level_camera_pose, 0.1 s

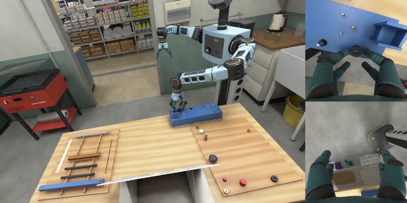R 31 531 1366, 0 100 0, 99 0 -12, 112, tips 19 -66 131, 19 66 131, -19 66 131, -19 -66 131. L 80 687 821, 0 100 0, -95 0 -32, 29, tips 19 23 131, 19 -23 131, -19 -22 131, -19 22 131. Base. Camera 770, -9 60 80, 99 14 0
R508633591500600500599500488112t500500500i500500500m500500500r500500500 L520672455500600500405500468029t500500500i500500500m500500500r500500500 B500500500

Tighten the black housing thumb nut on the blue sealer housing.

L520672455500600500406500465030r500499499
